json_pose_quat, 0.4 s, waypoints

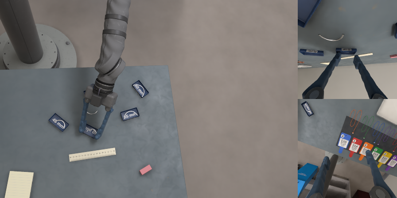R 420 -341 207, 0 0 -100, 2 -100 0, 124. L 755 -75 31, 44 -60 -67, 87 48 15, 44. Camera 982 -226 1110, -18 34 -92, 60 78 17
{"right": {"position": [0.420, -0.341, 0.207], "rotation": [0.000, 1.000, 0.011, -0.002], "gripper": 0.124}, "left": {"position": [0.755, -0.075, 0.031], "rotation": [0.379, 0.490, 0.771, -0.147], "gripper": 0.044}}

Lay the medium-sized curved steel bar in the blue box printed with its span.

{"left": {"position": [0.755, -0.074, 0.062], "rotation": [0.280, 0.511, 0.805, -0.110], "gripper": 0.058}}
